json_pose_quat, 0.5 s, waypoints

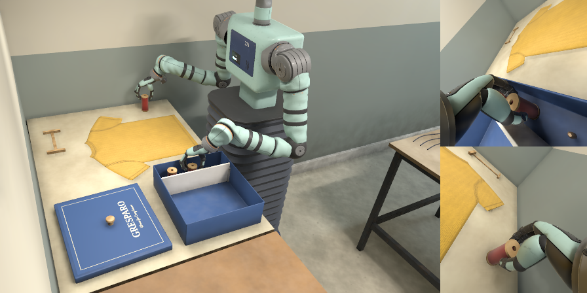R 334 -428 71, 1 0 -100, 91 -43 1, 36, tips 13 15 104, 18 63 105, 3 65 105. L 348 183 73, 2 -1 -100, -88 48 -2, 38, tips 13 -14 104, 18 -64 105, 3 -65 105. Base. Camera 846 1207 923, -43 -72 -55, -88 46 8
{"right": {"position": [0.334, -0.428, 0.071], "rotation": [0.001, 0.844, 0.536, 0.004], "gripper": 0.036, "thumb": [0.013, 0.015, 0.104], "index": [0.018, 0.063, 0.105], "middle": [0.003, 0.065, 0.105]}, "left": {"position": [0.348, 0.183, 0.073], "rotation": [0.007, -0.512, 0.859, -0.009], "gripper": 0.038, "thumb": [0.013, -0.014, 0.104], "index": [0.018, -0.064, 0.105], "middle": [0.003, -0.065, 0.105]}, "base": [0.000, 0.000, 0.000]}

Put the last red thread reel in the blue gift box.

{"right": {"gripper": 0.034, "thumb": [0.013, 0.017, 0.104], "middle": [0.003, 0.063, 0.105]}, "left": {"position": [0.349, 0.184, 0.074], "gripper": 0.042, "thumb": [0.013, -0.012, 0.104], "index": [0.018, -0.066, 0.105], "middle": [0.003, -0.067, 0.105]}}
